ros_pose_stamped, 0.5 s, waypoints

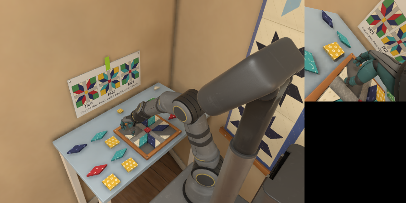R 504 10 871, -1 0 -100, 100 10 -1, 49, tips 13 8 105, 18 70 106, 3 70 105. Base. Camera -133 481 1691, 55 -55 -63, -70 -71 1
pose: {position: {x: 0.5037, y: 0.0098, z: 0.8714}, orientation: {x: -0.671, y: -0.741, z: 0.001, w: 0.003}}
gripper: {position: 0.0492}
thumb: {thumb_x: 0.0128, thumb_y: 0.0085, thumb_z: 0.1046}
index: {index_x: 0.0176, index_y: 0.0703, index_z: 0.1057}
middle: {middle_x: 0.0032, middle_y: 0.0703, middle_z: 0.1055}
base: {forward: 0.0000, left: 0.0000, turn_left: 0.000}

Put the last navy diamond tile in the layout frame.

pose: {position: {x: 0.5900, y: 0.1918, z: 0.8718}, orientation: {x: -0.634, y: -0.773, z: -0.002, w: 0.000}}
gripper: {position: 0.0494}
thumb: {thumb_x: 0.0128, thumb_y: 0.0082, thumb_z: 0.1046}
index: {index_x: 0.0176, index_y: 0.0705, index_z: 0.1057}
middle: {middle_x: 0.0033, middle_y: 0.0702, middle_z: 0.1055}
base: {forward: -0.0002, left: 0.0001, turn_left: 0.000}
